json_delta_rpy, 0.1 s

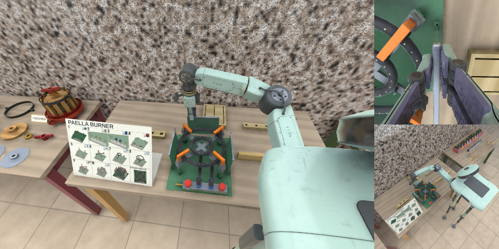R 628 391 183, 0 -5 -100, 100 3 0, 10. Base. Camera -10 300 785, 68 13 -72, 15 -99 -3

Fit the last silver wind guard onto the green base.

{"arm": {"position": {"x": 0.1, "y": 1.7, "z": -2.7}, "grip": 0.00}}
